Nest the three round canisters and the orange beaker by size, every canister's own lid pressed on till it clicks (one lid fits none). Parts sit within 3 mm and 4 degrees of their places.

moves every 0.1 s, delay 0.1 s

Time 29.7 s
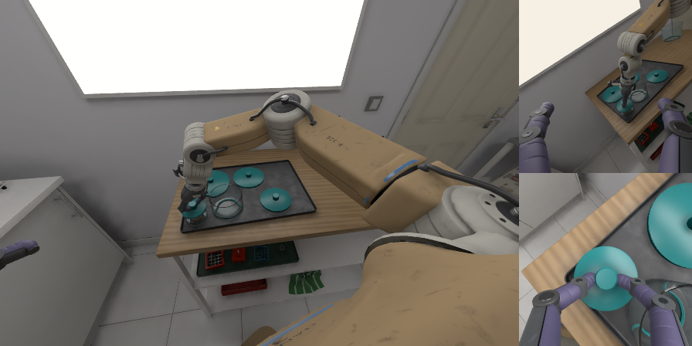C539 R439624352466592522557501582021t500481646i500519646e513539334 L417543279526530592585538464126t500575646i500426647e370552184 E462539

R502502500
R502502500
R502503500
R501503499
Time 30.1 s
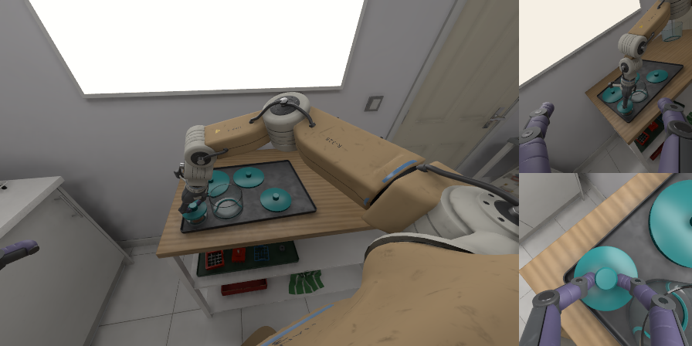C539 R439625352466592522557501582021t500481646i500519646e513540334 L417543279526530592585538464126t500575646i500426647e370552184 E462539

R502504499t500515494i500480492
R502506500t500517492i500476489
R502508500t500520491i500472487
Rt500522489i500468484
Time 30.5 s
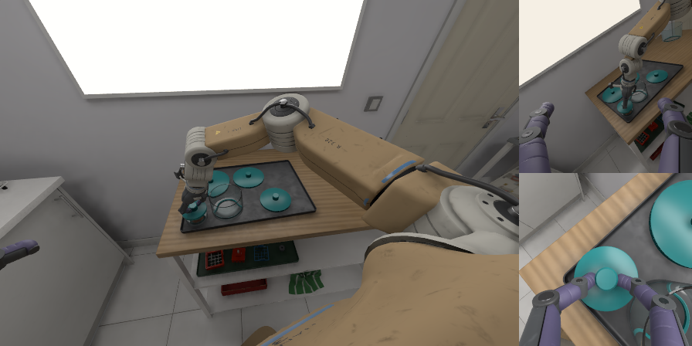C539 R438626352466591523557501582021t500482645i500519646e513540335 L417543280526530592585538464126t500575646i500426647e369553184 E462539

R502507500t500525488i500465482
Rt500527486i500461478
Ri500461479
R502505500
R502495500
R502483500
R501466499500503500500t500524488i500464481
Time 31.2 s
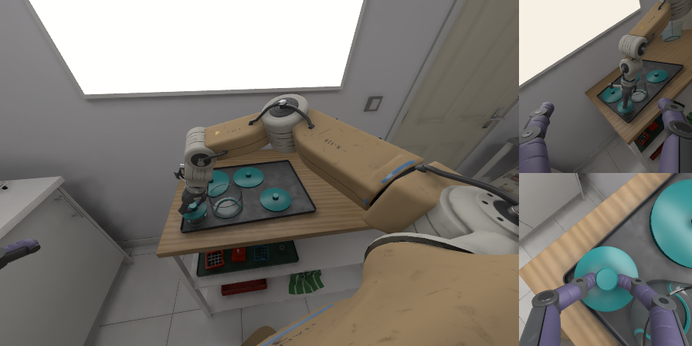C539 R438626352466591522557501582020t500483645i500519645e512540335 L416543280526530592585538463126t500575646i500426647e369553184 E462539

R503456498501506500500t500522490i500468484
R505450498501507500500t500517493i500474489
R508452501500507500500t500520491i500470486e503470493
R517455505500508500500t500523489i500466483
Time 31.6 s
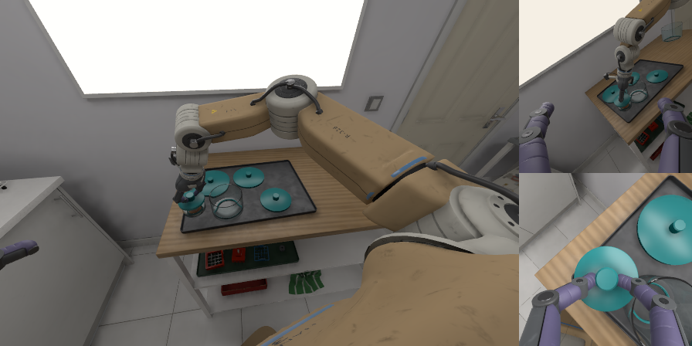C539 R439610352468591525562500578020t500482645i500519645e514531333 L417543279526530592585538464126t500575646i500426647e370552184 E462539

R527464509500508500500t500526487i500463480
R534481511500507500500t500527486i500461478
R537497512499507500500
R532506511499506500500
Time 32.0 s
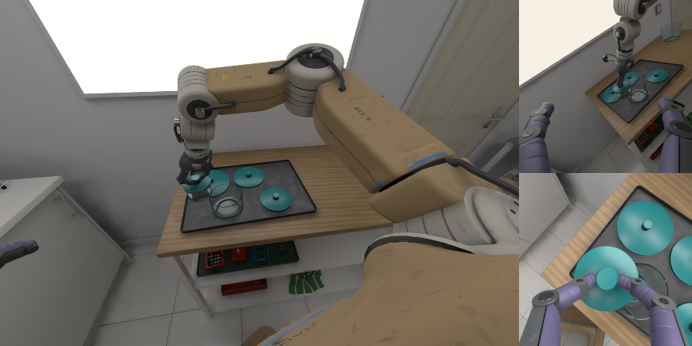C539 R449595355470591529571501571020t500483645i500519645e522521335 L417543279526530592585538463126t500575646i500426647e370552184 E462539

R524508508500504499500
R513506503
R505501500
hold
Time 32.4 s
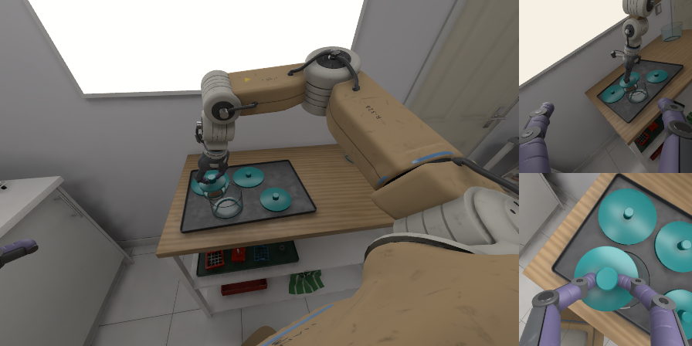C539 R458598359472591530575501566020t500483645i500519645e529522338 L417543279526530592585538463126t500575646i500426647e369552184 E462539

hold
hold
R510503504t500524488i500464481
R518510509t500519492i500471487
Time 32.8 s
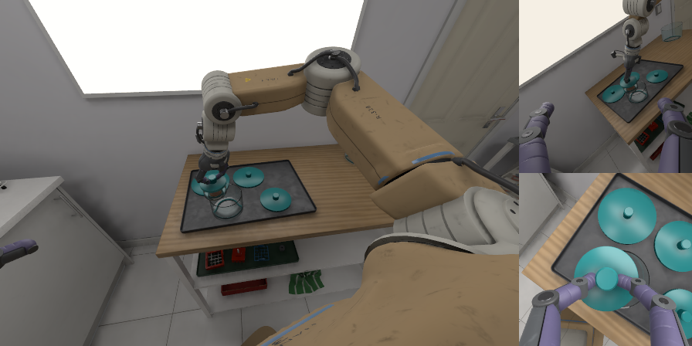C539 R459598359473591530575500567020t500483645i500519645e530522338 L417543279526530592585538463126t500575646i500426647e369552184 E462539

R521521510t500516493i500476490
R518530509500500501500t500514495i500479492
R511536505t500512496i500482494
R504536501t500511496i500484494
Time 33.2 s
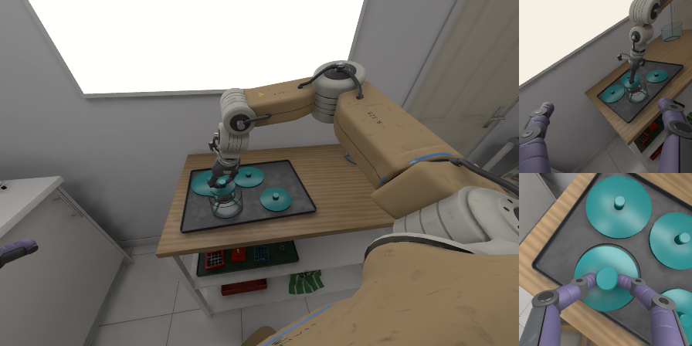C539 R466609363472591530575501566021t500482645i500519646e536527342 L417543279526530592585538463126t500575646i500426647e369552184 E462539

R501531499t500510496i500485495
R501526498i500486495
R501518499t500509497
R502512499i500487496
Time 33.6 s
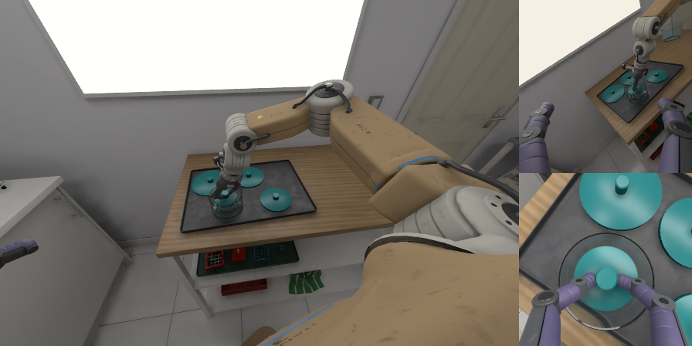C539 R466622363472591530575501566022t500482646i500520646e535536343 L417543279526530592585538463126t500575646i500426647e369552184 E462539

R502505499
Rt500508497i500488496
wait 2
Rt500504499i500494499
R501499499t500500501i500499500
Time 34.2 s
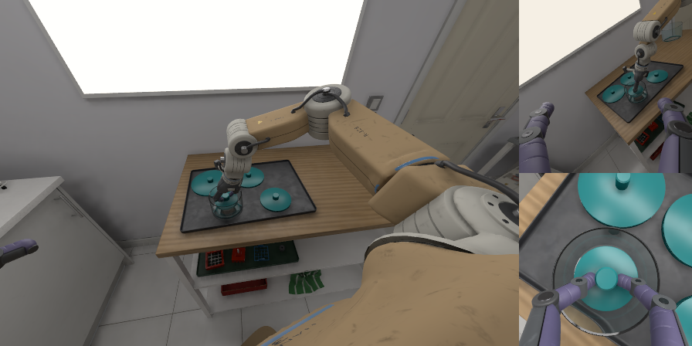C539 R466624363472591530575501566022t500482646i500520646e535538344 L417543279526530592585538464126t500575646i500426647e369552184 E462539

Rt500498500i500502500
Rt500496500i500504500
Rt500488500i500511500
R501497499t500486500i500513500
R502487500t500487499i500513500
R505475500500501500500t500494499i500506500
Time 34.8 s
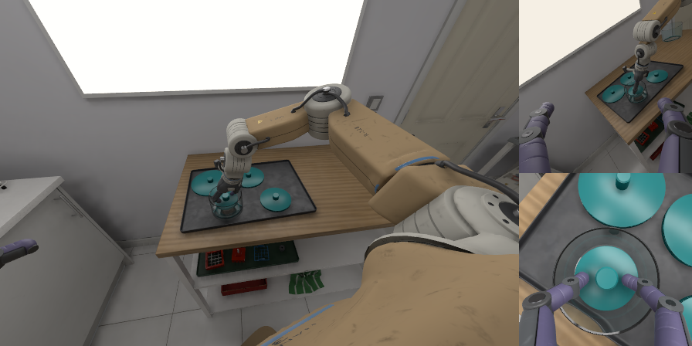C539 R466624363472591530575501567045t500469646i500530646e535538343 L417543279526530592585538463126t500575646i500426647e369552184 E462539

R513465502500504500500t500501500i500499500
R522463504500508500500
R535474507500510500500
R545490510500510499500e532493502
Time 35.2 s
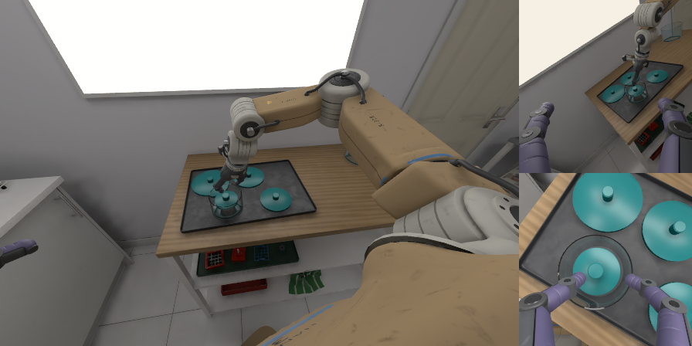C539 R471612364473591532578501562049t500467646i500533646e540531343 L417543279526530592585538463126t500575646i500426647e369552184 E462539

R549505512500510499500t500501500e533501502
R548515511500510500500
R546521510500510500500
R545522509500510499500
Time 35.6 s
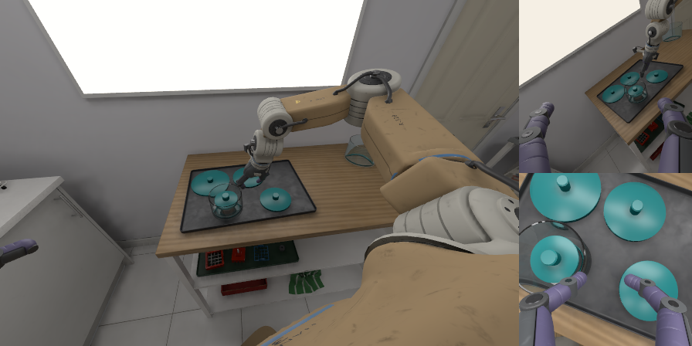C539 R492614370479591536587501549047t500468646i500532646e555531344 L417543279526530592585538463126t500575646i500426647e369552184 E462539

R543521509500509499500
R540520508501508500500
R534516507501507500500
R525512504500506500500
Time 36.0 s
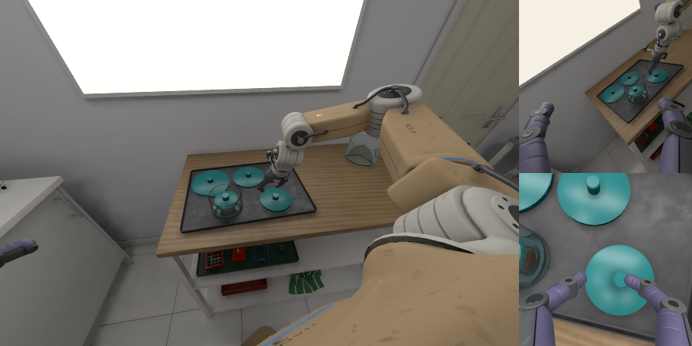C539 R510623374484591539593500537046t500469646i500532646e569537343 L417543279526530592585538463126t500575646i500426647e369552184 E462539

R514506502
hold
hold
hold
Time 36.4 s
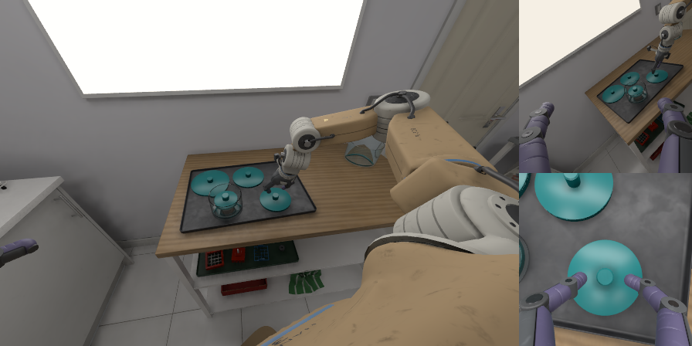C539 R515626375486591539594501533046t500469646i500532646e573540342 L417543279526530592585538463126t500575646i500426647e369552184 E462539

hold
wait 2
R499498498
hold
hold
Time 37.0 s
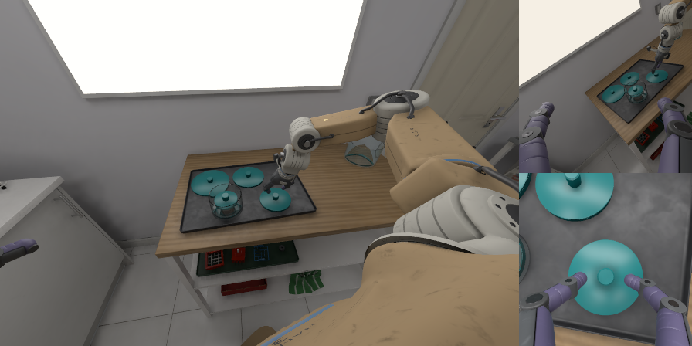C539 R514626375486591539594500533046t500469646i500532646e573539342 L417543279526530592585538463126t500575646i500426647e369552184 E462539

hold
R501510500t500505500i500496500
R501522501501499499500
R501524501i500496500
R501518499t500504500i500496500
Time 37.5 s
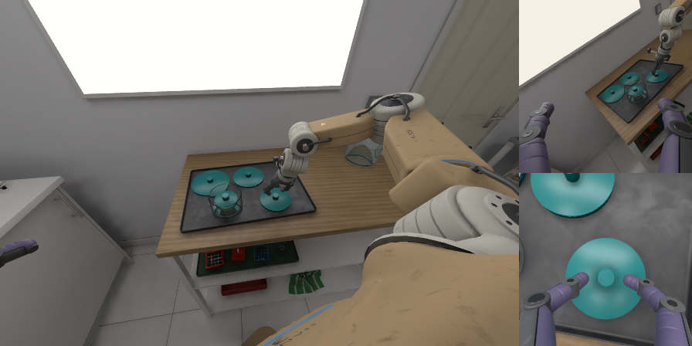C539 R514631375486591539594500534040t500472646i500529646e572542343 L417543279526530592585538463126t500575646i500426647e369552184 E462539

R501509498t500504500i500496500
Rt500504500i500496500
Rt500504500i500496500
Rt500504500i500496500
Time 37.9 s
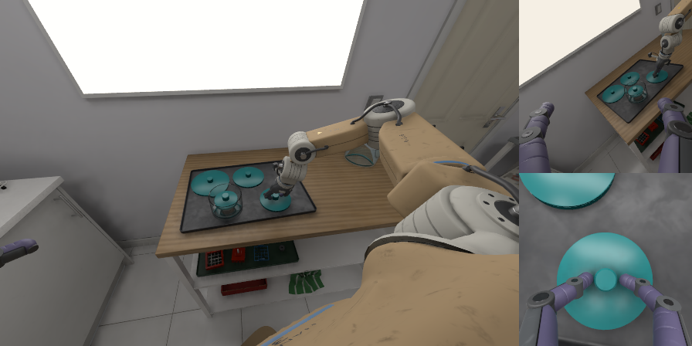C539 R515636375486591540594499534031t500477646i500525646e571544343 L417543279526530592585538463126t500575646i500426647e369552184 E462539

Rt500504500i500496500
Rt500504500i500496500
Rt500501500i500499500
Rt500510496i500485494
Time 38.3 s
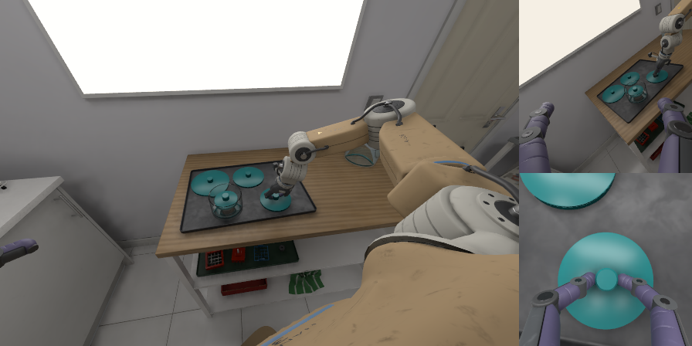C539 R514636375486591540594499534024t500481646i500521647e571544343 L417543279526530592585538463126t500575646i500426647e369552184 E462539

R500497499t500520491i500470486
R500487499t500527486i500461478e499491499
R498474499500499500500i500462479
R494463498500496500500t500527486
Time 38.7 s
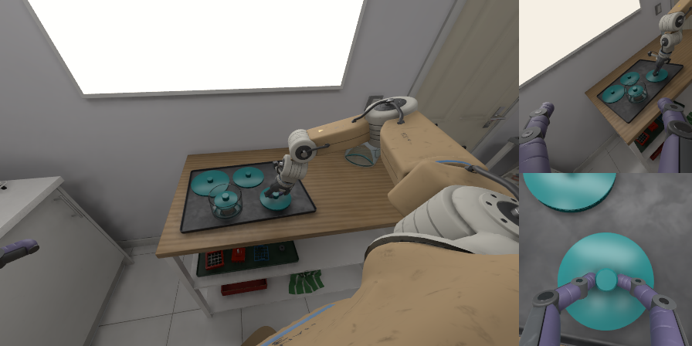C539 R514633375486591540594499534020t500482645i500519645e571544343 L417543279526530592585538463126t500575646i500426647e369553184 E462539

R488458496500492500500
R479457494500490500500
R470462493500490500500
R462471492500489499500
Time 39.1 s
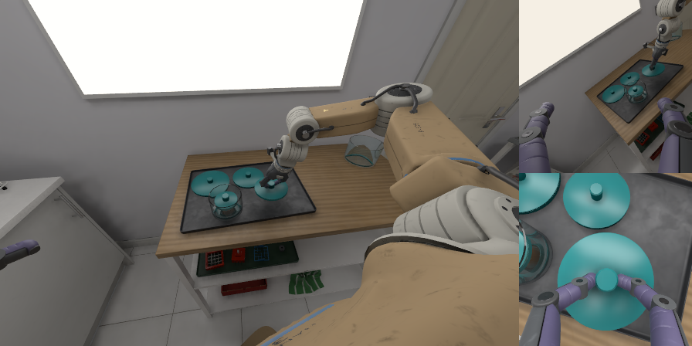C539 R507617374481590538589500545020t500483645i500519645e572536342 L417543279526530592585538463126t500575646i500426647e369553184 E462539

R455478490500489499500
R453487489500489500500e461489503
R453492489500489501500e461491501
R454495490500490500500
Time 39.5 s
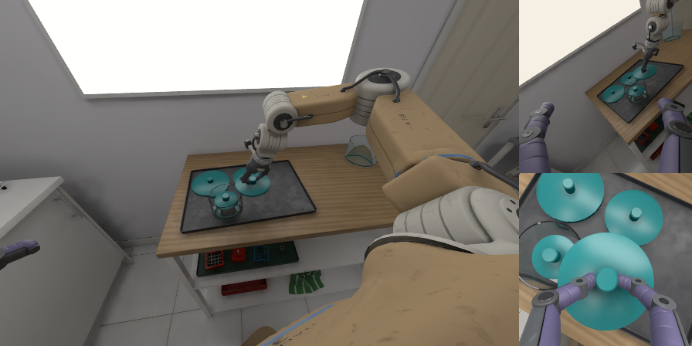C539 R491610370477591535582499557020t500483645i500519645e559530344 L417543280526530592585538464126t500575646i500426647e369553184 E462539

R458497490500490500500
R467501492500492501500
R476503494500494501500
R488502496
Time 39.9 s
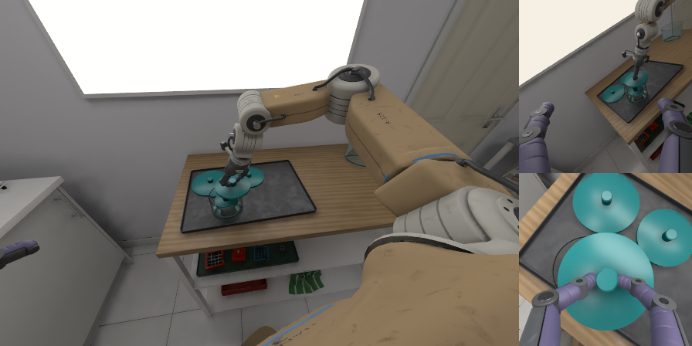C539 R473609367472591531574499568020t500483645i500519645e544529343 L417543279526530592585538464126t500575646i500426647e369552184 E462539

hold
hold
hold
hold
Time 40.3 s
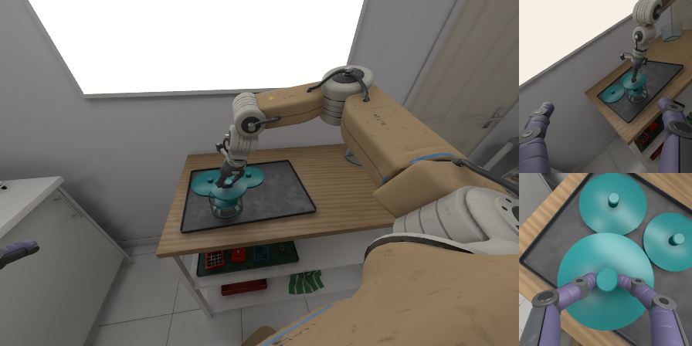C539 R470610366471591530572499570020t500483645i500519645e541529343 L417543279526530592585538463126t500575646i500426647e369552184 E462539

hold
R501499500
R502499500
hold
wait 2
